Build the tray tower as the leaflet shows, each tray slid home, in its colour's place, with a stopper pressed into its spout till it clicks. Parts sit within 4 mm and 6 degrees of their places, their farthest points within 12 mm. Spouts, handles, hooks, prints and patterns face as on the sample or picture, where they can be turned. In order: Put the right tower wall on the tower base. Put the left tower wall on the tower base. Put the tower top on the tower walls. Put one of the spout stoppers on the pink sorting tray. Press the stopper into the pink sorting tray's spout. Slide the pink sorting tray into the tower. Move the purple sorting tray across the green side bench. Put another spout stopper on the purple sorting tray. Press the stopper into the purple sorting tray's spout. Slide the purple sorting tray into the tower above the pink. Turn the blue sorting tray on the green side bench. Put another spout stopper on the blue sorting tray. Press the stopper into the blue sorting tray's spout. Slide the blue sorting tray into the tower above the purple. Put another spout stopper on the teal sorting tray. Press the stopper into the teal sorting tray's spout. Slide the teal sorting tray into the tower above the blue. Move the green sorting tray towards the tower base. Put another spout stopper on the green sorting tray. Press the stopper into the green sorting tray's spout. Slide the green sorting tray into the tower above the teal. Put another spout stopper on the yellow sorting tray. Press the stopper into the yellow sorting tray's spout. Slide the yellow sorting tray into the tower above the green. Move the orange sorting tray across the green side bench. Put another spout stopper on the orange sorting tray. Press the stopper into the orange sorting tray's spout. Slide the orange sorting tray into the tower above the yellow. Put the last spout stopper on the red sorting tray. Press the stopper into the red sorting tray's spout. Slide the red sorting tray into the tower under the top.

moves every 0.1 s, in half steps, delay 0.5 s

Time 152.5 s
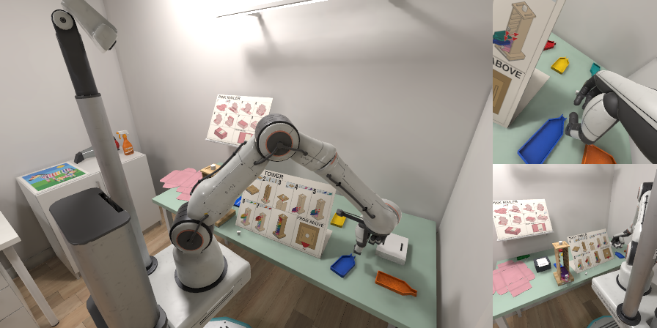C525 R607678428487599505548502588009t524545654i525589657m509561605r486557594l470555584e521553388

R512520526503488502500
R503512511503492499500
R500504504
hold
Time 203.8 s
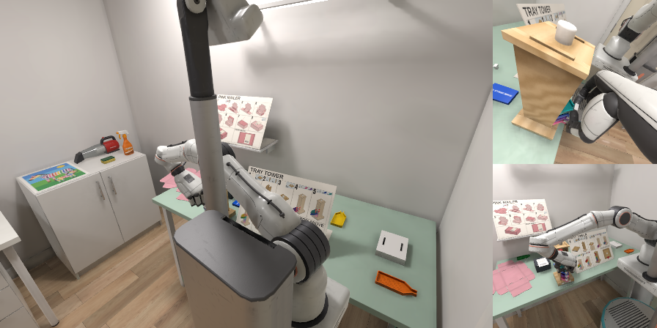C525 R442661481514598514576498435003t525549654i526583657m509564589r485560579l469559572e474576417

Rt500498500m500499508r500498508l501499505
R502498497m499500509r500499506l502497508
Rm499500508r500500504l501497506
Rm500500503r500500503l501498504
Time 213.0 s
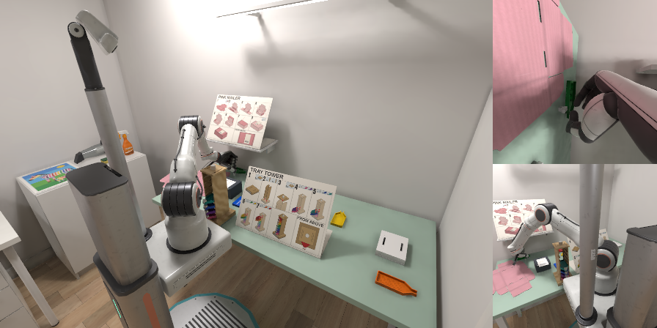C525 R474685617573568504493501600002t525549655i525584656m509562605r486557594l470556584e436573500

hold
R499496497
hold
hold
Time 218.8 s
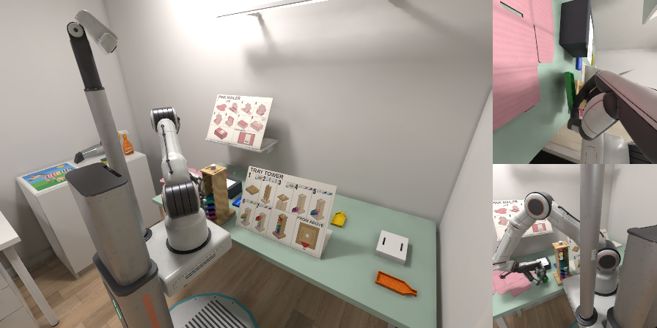C525 R423682513506568427600500508000t525557654i527576656m509564589r486561579l469560572e412560487

R504504498500494500500i500497498m500500501r499500501l501499501
R504508498500490500500m500499502
R504510498502490501500r500500501l501499501
R504512498502494501500
R501514498
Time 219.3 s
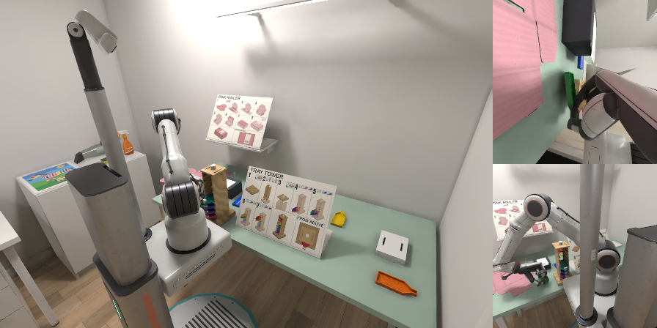C525 R423683513506568427600499507000t525556654i527576656m509564589r486561579l469560572e412560488

R499514497
R501514498
R501514498t501502499i501498499
R501508498t500501500i500499500
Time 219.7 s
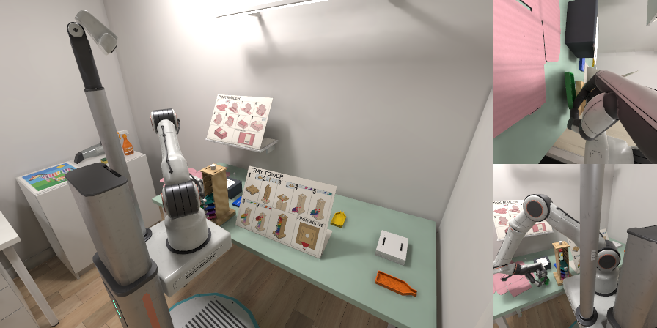C525 R424685513510568427599500513000t525556655i526576656m509563591r486560581l469559573e411560487

R501502498t500499500i500501500
Rt500499500
Rt500498500i500502500
Rt500497500i499503500
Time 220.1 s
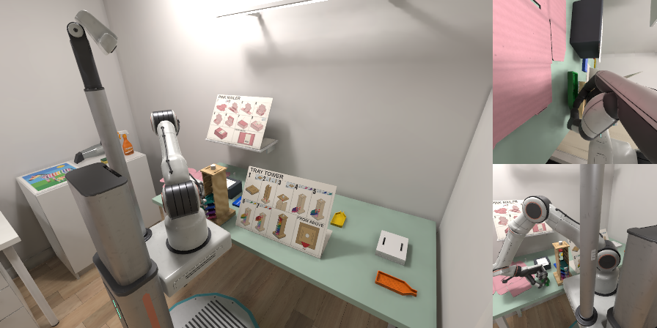C525 R424689512510568427599500514000t525556655i526576656m509563591r486561581l469558573e410563489

Rt500494500i499506500m500499502r500499502l500499502
Ri499506500m500497505r500497504l500498505
Rm500499510r500496505
Rt500501499i500500501m500500509r500499508l502497504
R501488498t500496500i500504500r500500507l502498504
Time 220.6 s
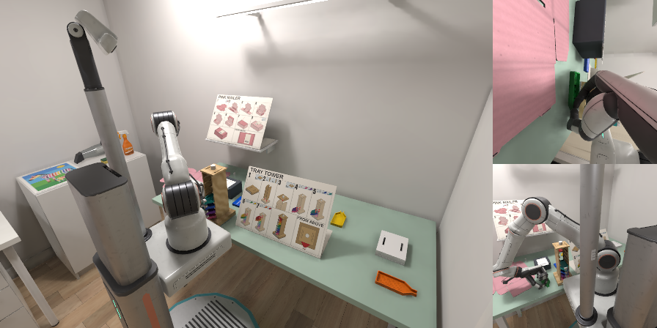C525 R424690512510568427599500514000t525554655i526578657m509563591r486561581l469558573e410563489

R501468498t499492500i499508500m500500503r500501505l501499503
R498444503500496500500m499500503r500500503l500500502
R493424507498490499500i499504500m499501503l500500502
R487414528498486499500m500501502
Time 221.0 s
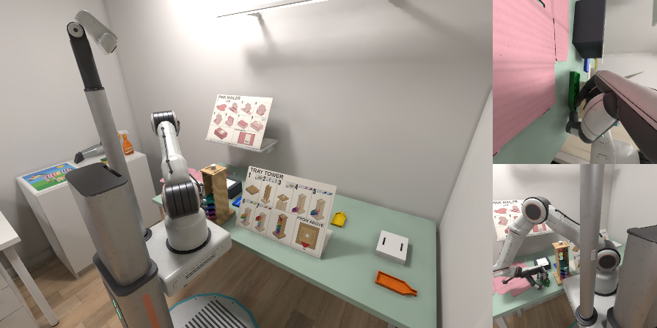C525 R424690512510568428599500514002t525549655i525584657m509561599r486557586l469556578e410563489

R483418553498482499500r500500501l501501502
R486436576498476499500
R492460592498472499500l500501501
R503480601498470499500
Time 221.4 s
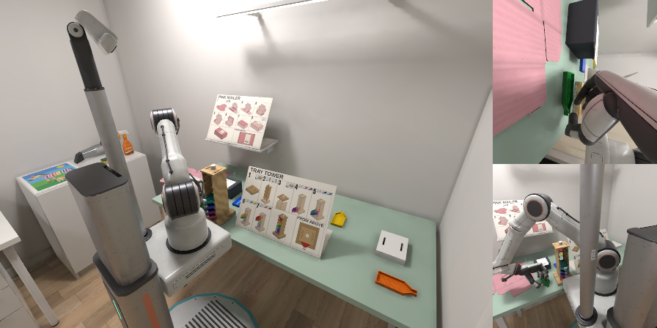C525 R424683513511568428599500515012t524542655i525591657m509561604r486557592l470554582e411559486

R513494605498468499500
R521502603500464500500
R527510597500462500500
R532514593500460500500
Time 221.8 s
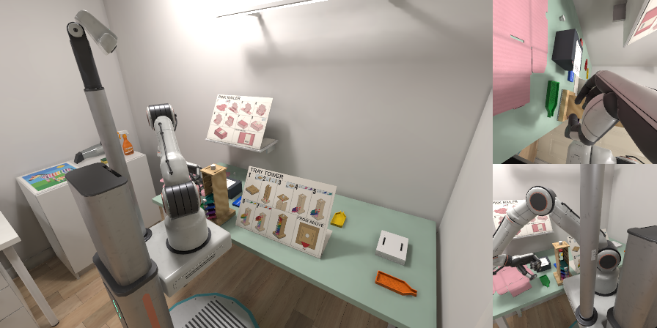C525 R422665527523568431595500531015t524541655i524593657m509562605r486557594l470555584e410556483

R535516588502460501500
R537518584504460500500
R541520582504460500500
R545524580502460501500
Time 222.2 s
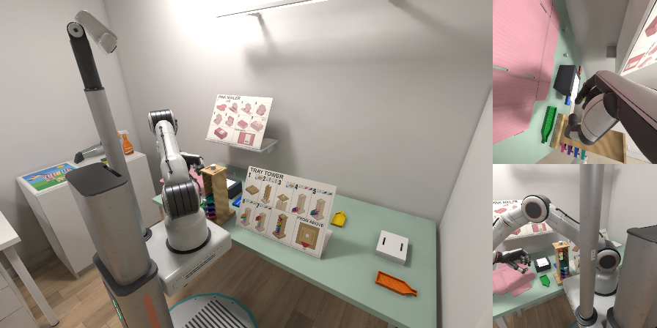C525 R425664547538567436586500550015t524541655i524593657m509562605r486557594l469555585e409562487

R552526580502460501500
R557528578503462502500
R562528579504462500500
R567528575504464500500
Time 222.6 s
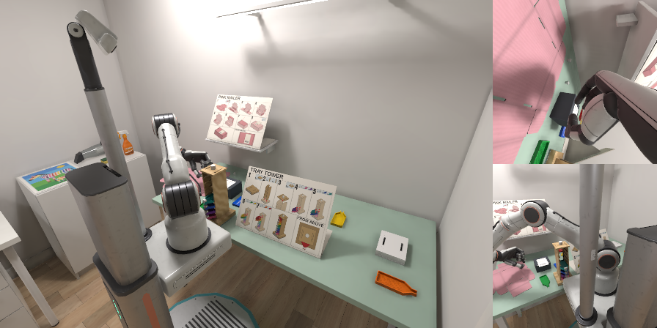C525 R434667570556566451566501575015t524541655i524593657m509562605r486557594l469555585e411567492

R569528571503466502500
R574524567503474502500
R575522561503486502500
R566516549
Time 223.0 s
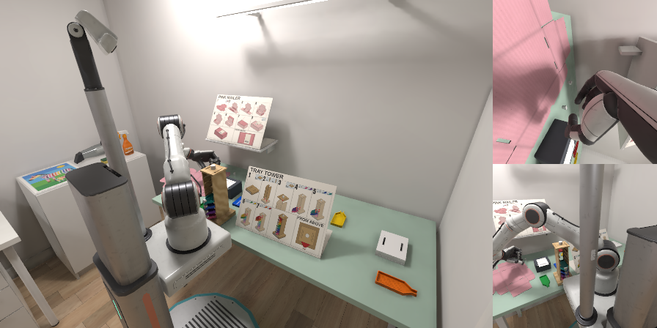C525 R444672586567566465545501589015t524541655i524593657m509562605r486557594l469555585e415568494

R549510531503496499500
R528504515
R511500505
R503498499
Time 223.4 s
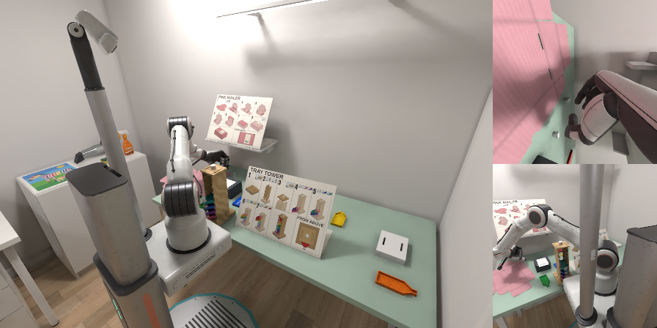C525 R460678603573566481524501597015t524541655i524593657m509562605r486557594l469555585e424572499

hold
hold
hold
R498512499502504501500
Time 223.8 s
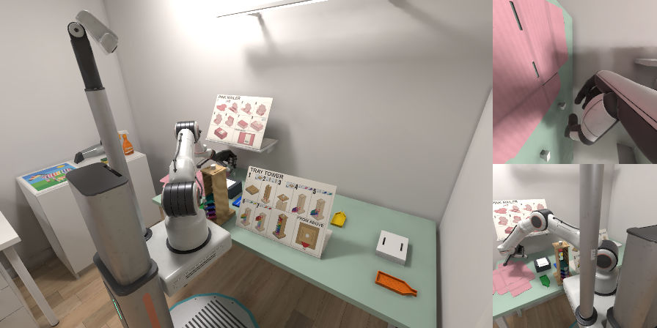C525 R471681612573566483521501598015t524541655i524593657m509562605r486557594l469555585e429578502

R496524500502508501500t500502500i500498500
R498530499500506500500t501502499i501497499m500500499r500500499l501500499
R501524498502504501500t500501500i500498500m499500500r499500500l501500500
R505518496502504501500t500501499i500498499r500500499
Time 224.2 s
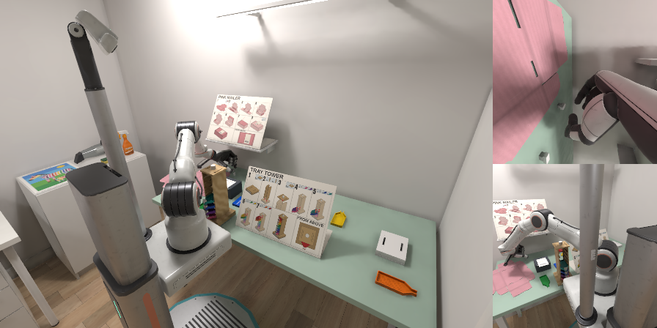C525 R471681612573566484521500598015t524541655i524593657m509562605r486557594l469555585e429578502

R508512495t500501500i500498500m500500501r500500501
R505506496t500503500i500495500
R502500497t500504501
Ri501495500
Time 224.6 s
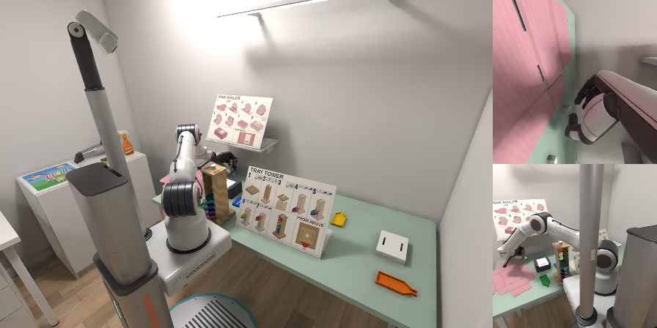C525 R470686612572567481525500597012t524543654i525591657m509562605r486557594l470555584e429583504

Rt500503500i501495500r500500499
Rt500503500i501495500
Rt500499499i500499499
R501496498t501502498i500497498m500500498r500500498l500500499
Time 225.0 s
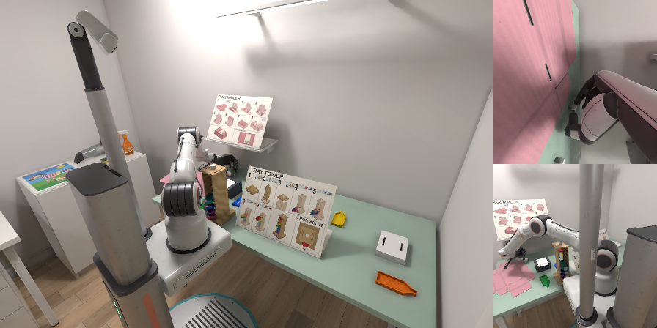C525 R471689612571567480527500596010t524544654i525589657m509562605r486557594l470555584e429585505

R499480494t501505497i501495497m500499495r500500496l500500496
R494464491i501494497r500500496l501501496
R476458478t501507498i501494497m500500495r500500496l501501496
R460462466m500500495r500500496l501501496
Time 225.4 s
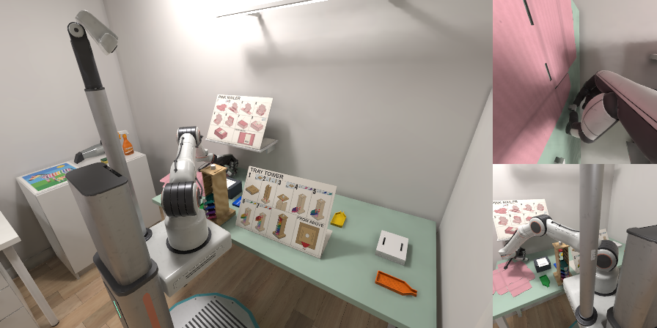C525 R471689612571567481527500596004t524547655i526584658m509562605r486557594l470555585e429585505

R443464452500506500500i501494498m500500496r500501496
R433468441500514500500m500500496r500501496l500501497
R432472439498524499500m500500496r500501496l500501497
R435476438497532501500m500500496r500501496l500501497
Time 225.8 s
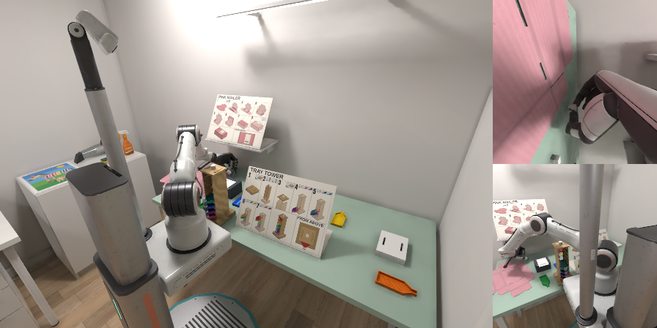C525 R470684610572567481526499596002t524547654i526582656m509561601r486557590l470556581e428579503

R435480438497536501500m500501496r499501497l500501497
R440484437497538501500
R441488435499538502500m500502498r499502498l500501499
R441488435500538500500
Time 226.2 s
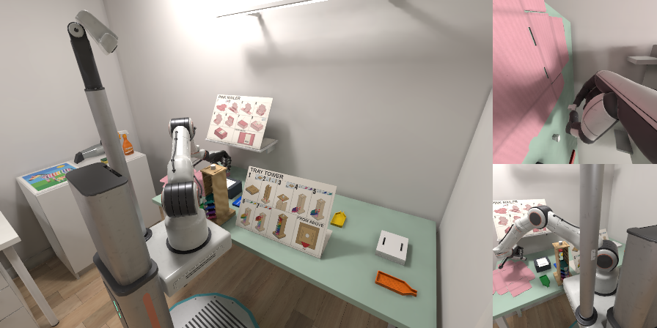C525 R459678601570568479530499595002t525548654i526582656m509561595r486558585l470557577e423572498

R443490433498538499500
R444492434497538501500
R447494434497536501500
R447496434497538501500
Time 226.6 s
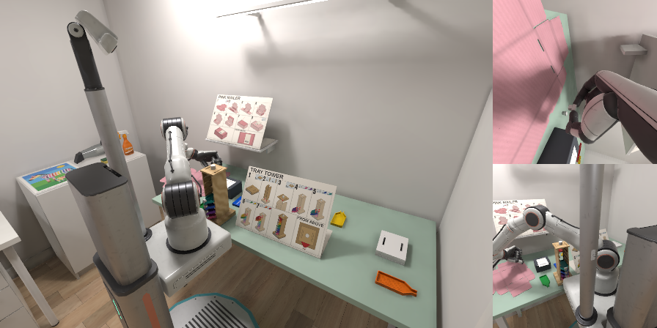C525 R443674586561568460555499583003t525548654i526582656m509562590r486559581l469559573e414572496

R449498435497538501500
R451496439497536501500
R454498441497534501500
R460500447497532501500
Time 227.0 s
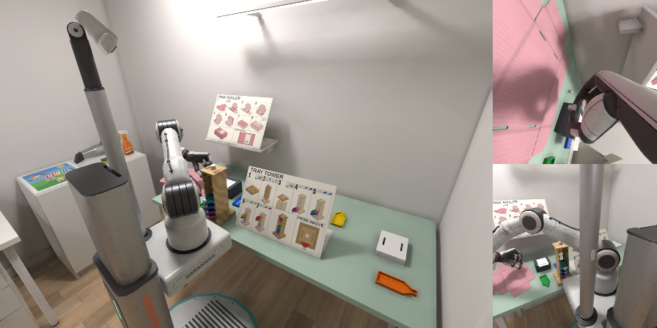C525 R430672571548569446576499566003t525548654i526582656m509563589r485560580l469559573e409574496

R470502458497524501500
R480500471497518501500
R491498485
R497500493
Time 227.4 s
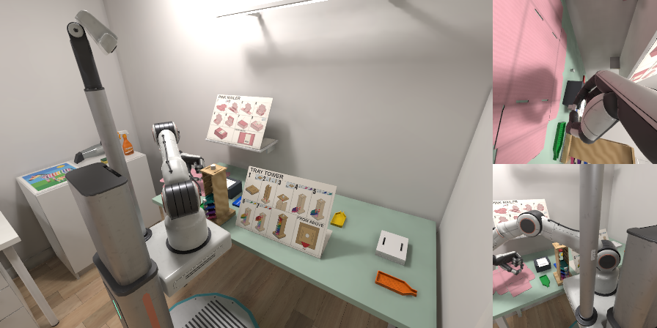C525 R418671557532569436590499544003t525548654i526582656m509564589r485560580l469559573e406576495

hold
hold
hold
hold
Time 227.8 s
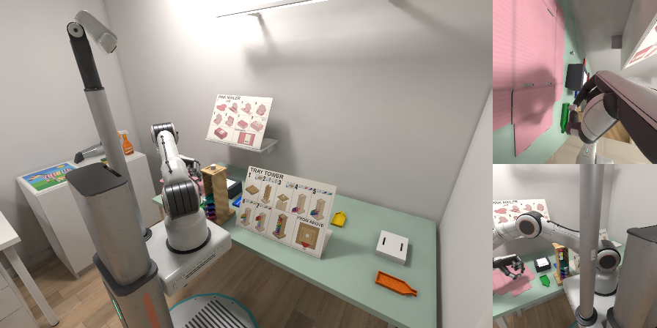C525 R412671549522569431596499529003t525548654i526582656m509564589r485560580l469559573e405577496

hold
R502500497
hold
hold
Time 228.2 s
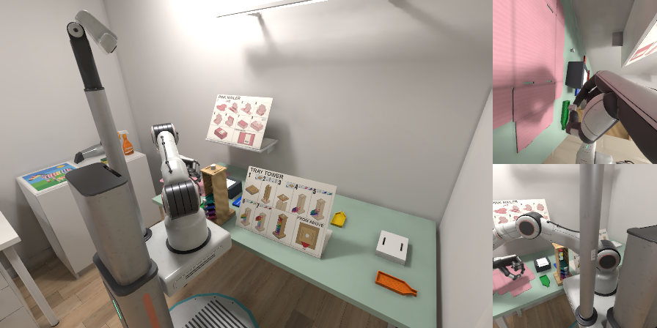C525 R411671549521569430596500528003t525548654i526582656m509564589r485560580l469559573e405578496

hold
R501492498
R501480498e499486502
R501464498e499470502
R501456498e499462502
R502456497e499462502
R502466497e498468503
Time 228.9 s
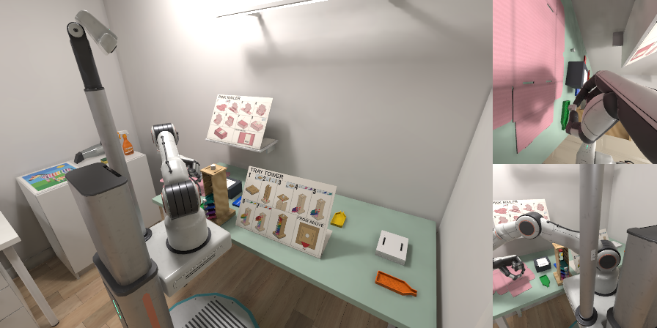C525 R411671549521568430596500528003t525548654i526582656m509564589r485560580l469559573e405577496

R499482497e498484503
R499496497
hold
hold
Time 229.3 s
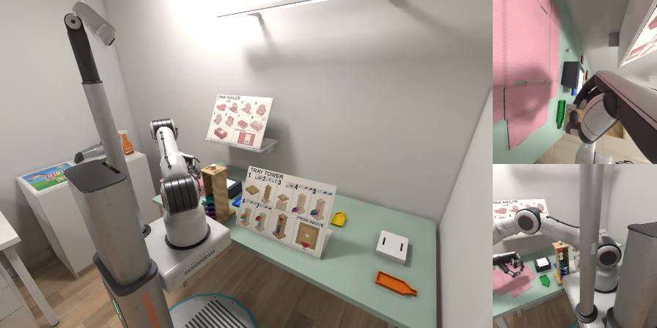C525 R412664549521569430596500528003t525548654i526582656m509564589r485560580l469559573e405569496

hold
hold
B501493500
B502480500
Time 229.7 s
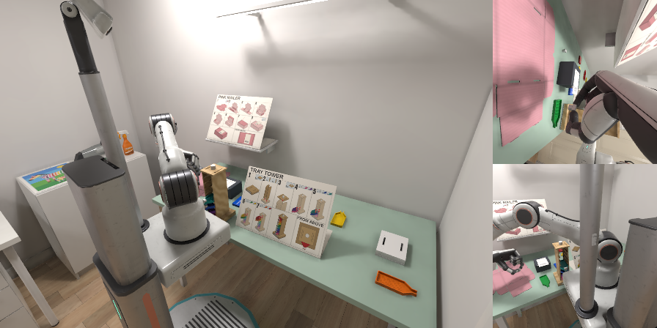C525 R411661549521568430596500528003t525548654i526582656m509564589r485560580l469559573e405567496

B504464500
B505453500
B505447500
B505447500
B505453500
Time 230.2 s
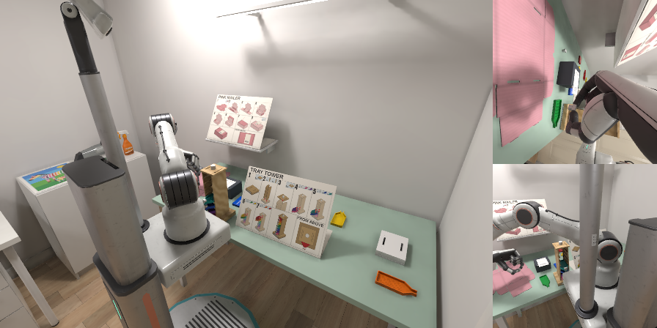C525 R413661548521568430596499528003t525548654i526582656m509564589r485560580l469559573e408567494

B504463500
B503478500
hold
hold
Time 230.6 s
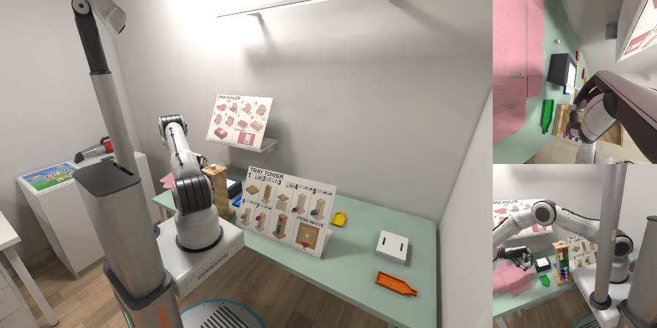C525 R431660536521569430596500528003t525548654i526582656m509564589r485560580l469559573e426566481

hold
hold
hold
hold
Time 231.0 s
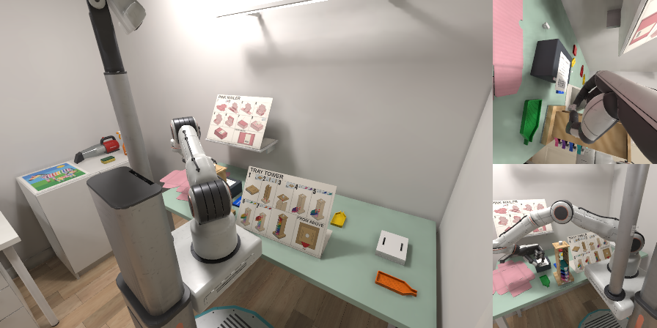C525 R442660528521569430596500528003t525548654i526582656m509564589r485560580l469559573e435567475

R501498498
hold
hold
R495500490500508500500
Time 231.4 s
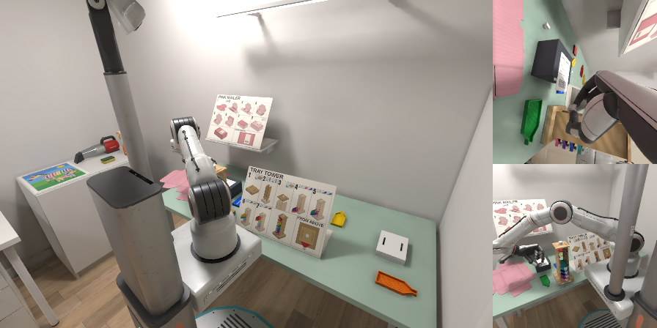C525 R441660528521568430596500528003t525548654i526582656m509564589r485560580l469559573e435567475

R488504481500516500500
R484510473500524500500
R482516465500532500500
R481522462498538499500
R480526464497538501500
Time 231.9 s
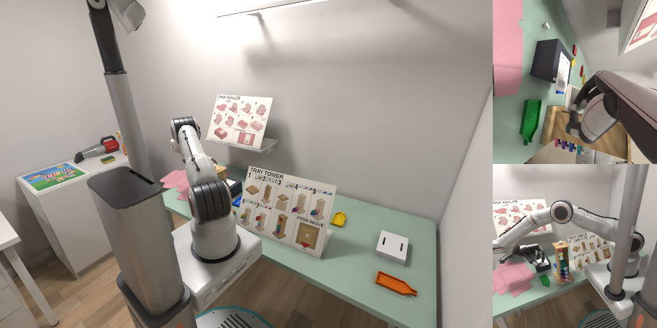C525 R442660528521568430596500528003t525548654i526582656m509564589r485560580l469559573e435567475

R482532468499538502500
R484536469499540502500
R486540473499540502500
R487540475497538501500
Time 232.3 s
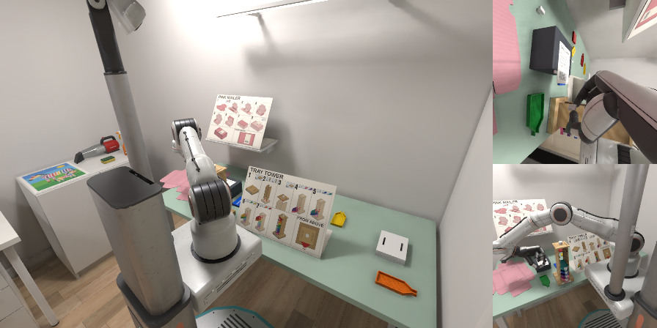C525 R437663522506569428600499507003t525548654i526582656m509564589r485560580l469559573e436570477

R488538478499536502500
R487534483499532502500
R488524485499526502500
R492514490502518501500
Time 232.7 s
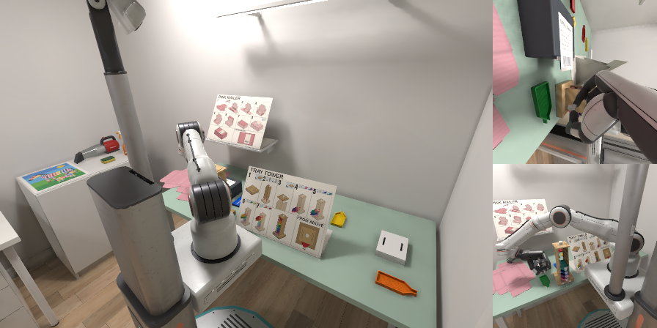C525 R431671515485568428598499478003t525548654i526582656m509564589r485560580l469559573e439574480

R497506493502510501500
hold
hold
R499506494500492500500
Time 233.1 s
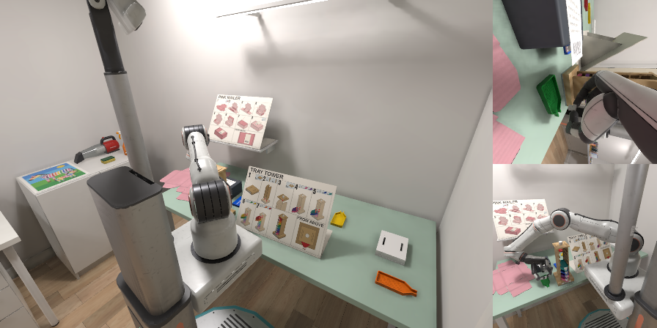C525 R427679512467567434589499454003t525548654i526582656m509564589r485560580l469559573e443578482

R498516492500484500500
R497524489500482500500
R497524489500482500500
R495516485500486500500
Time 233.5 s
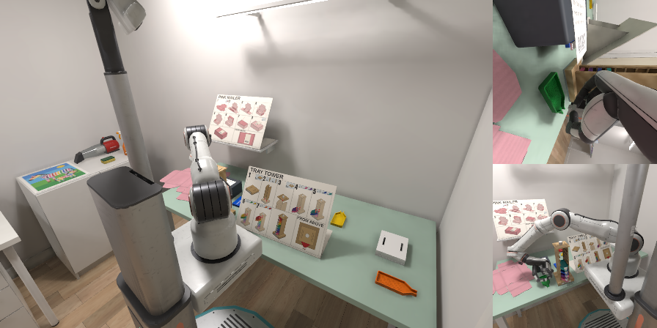C525 R426681511462567436586499448003t525548654i526582656m509564589r485560580l469559573e444578482

R493508481
R493502481502498501500
R492498483
R495500490
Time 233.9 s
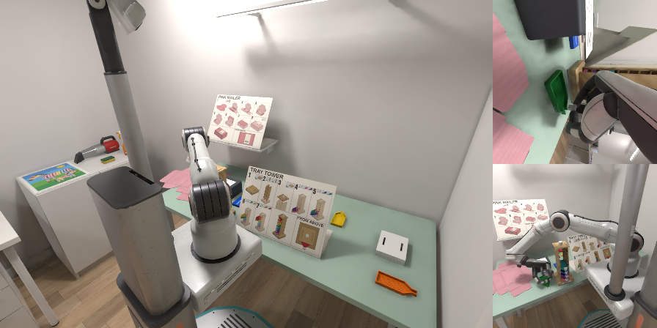C525 R426684510468567433590499457003t525548654i526582656m509564589r485560580l469559573e441580482

R499506494t501504499i501495498r500501499
R501508498t500501499i500498499
R501504498t500499500i500501500r500499500
R501502498t500499500r500499500
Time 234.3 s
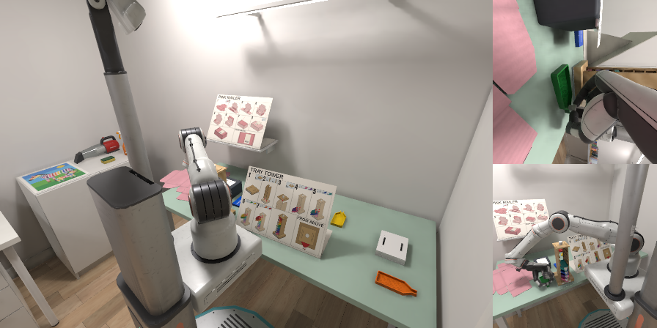C525 R424687506472567431593500463003t525548654i526582656m509564589r485560580l469559573e438579481

Rt500498500i500502500
Rt500498500i499502500
Rt500496500i499504500
Rt500498500i499504500m500499504r500499502l500499502
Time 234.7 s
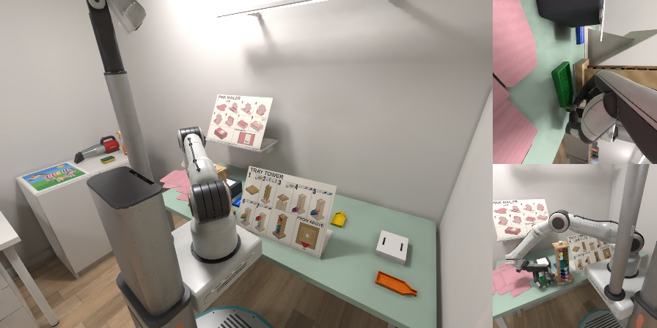C525 R424688505472567431593500463004t524547654i526583657m509564589r486560580l469559572e438579481

Rt501500500i500503500m500499508r500496504l500500504
R501494498t500501500m500500508r500498508l501498505
R501474498m500500509l501497508
R501456498501500498500m500499508r500499505
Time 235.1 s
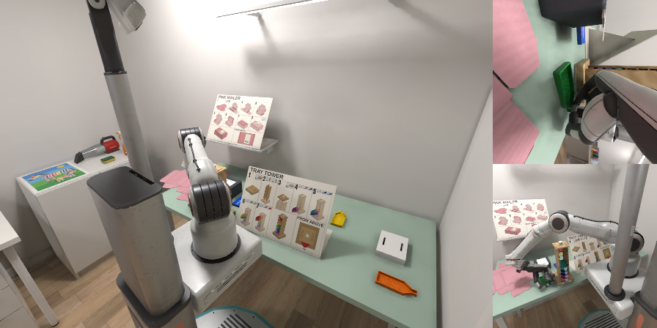C525 R424689505472567431593500463008t524545654i525585657m509564589r486559580l469559573e438580481

R501464498508500495500r500500503l501498504
R500486496513502494500t500503500i500497500m500500503r500501505l501500503
R500498496520502491500t500505500i500495500
R499498497525504487500i500495500
